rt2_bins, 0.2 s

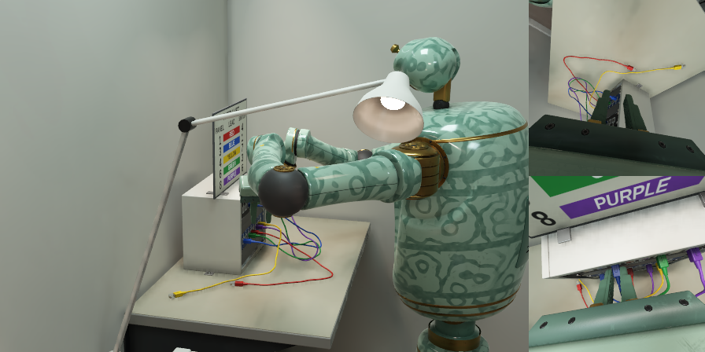R 568 -20 1004, 55 12 -83, 22 -98 0, 13. L 447 184 1032, 26 -38 -89, 83 56 0, 25. Base. Camera -278 1590 1534, 44 -86 -24, -89 -45 0

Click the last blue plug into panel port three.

0 125 127 128 128 128 128 255 128 128 128 128 128 128 196 128 128 128
